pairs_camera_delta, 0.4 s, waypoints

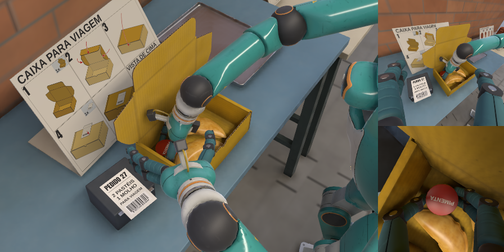R -59 62 1214, -32 59 74, 4 -77 63, 47, tips 0 -32 145, 12 32 147, -12 32 147. L -32 38 866, -27 -45 85, 95 -26 17, 126, tips 0 75 145, 12 -74 147, -12 -74 147. Base. Camera 1013, 0 -62 -78

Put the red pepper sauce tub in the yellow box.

R: position x=+0 y=+0 z=+0 rotation rx=-0.8 ry=-0.2 rz=+0.2 grip=+2 thumb thumb_x=+0 thumb_y=-2 thumb_z=+0 index index_x=+0 index_y=+1 index_z=+0 middle middle_x=+0 middle_y=+2 middle_z=+0 | L: position x=+0 y=+0 z=+0 rotation rx=+0.1 ry=+0.1 rz=-0.3 | base forward=+0 left=+0 turn_left=+0.0
